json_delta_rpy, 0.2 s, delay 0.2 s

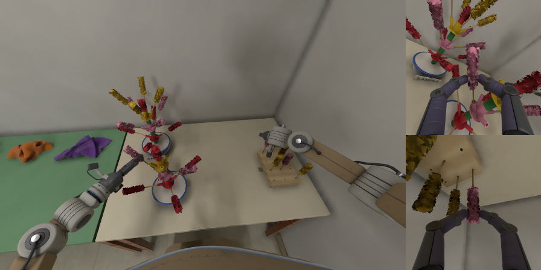R 555 -391 173, 58 -33 -74, 50 87 0, 20, tips 0 -19 146, 0 18 146. L 439 207 260, 83 -53 -17, -28 -66 70, 14, tips 0 15 145, 0 -16 146. Base. Head -6 49. Camera 93 -8 764, 66 -7 -75, -10 -99 0

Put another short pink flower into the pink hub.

{"right": {"position": {"x": -0.2, "y": -0.5, "z": 13.7}, "grip": 0.02, "thumb": {"thumb_x": 0.0, "thumb_y": 0.1, "thumb_z": -1.0}}, "left": {"grip": 0.00}}
